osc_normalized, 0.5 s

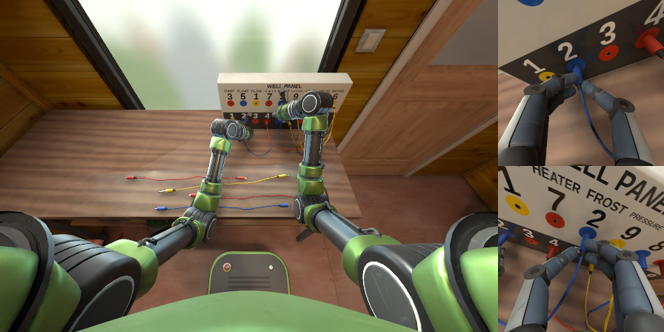R 718 -144 170, 84 0 -54, 25 -89 38, 10, tips 0 -14 146, 12 13 147, -12 13 147. L 717 25 66, 84 0 -54, -24 -89 -38, 6, tips 0 9 145, 12 -13 147, -12 -15 147. Base. Head 0 56. Camera 105 0 638, 55 0 -83, 0 -100 0

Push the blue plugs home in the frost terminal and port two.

[0.000, 0.002, 0.001, 0.000, 0.000, 0.000, 0.99, 0.000, 0.055, -0.005, 0.000, -0.051, -0.003, 0.000, -0.046, 0.002, 0.002, -0.003, 0.004, 0.000, 0.000, 0.000, 1.00, 0.000, -0.010, -0.008, 0.000, 0.047, -0.005, 0.000, 0.046, -0.004, 0.000, 0.000, 0.000, 0.000, 0.000]
